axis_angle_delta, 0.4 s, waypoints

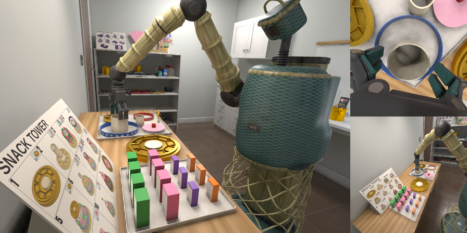R 648 -533 88, 0 0 -100, 0 100 0, 112. Camera 1007 442 400, -58 -76 -29, -80 60 5

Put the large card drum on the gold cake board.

position: 0.0 0.0 -1.3; rotation: -0.22 -0.93 -0.30 0.1
